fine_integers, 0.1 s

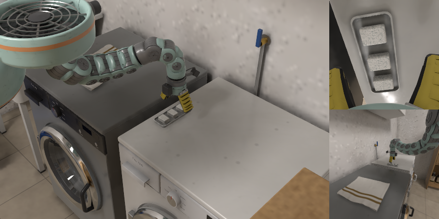R 600 -235 58, 3 0 -100, 0 -100 0, 78. Camera -248 -1064 958, 54 57 -62, 72 -69 -1
60020,-23468,5817,31410,59,453,7845

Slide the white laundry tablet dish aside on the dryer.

61341,-22907,4649,31447,-11,998,7789
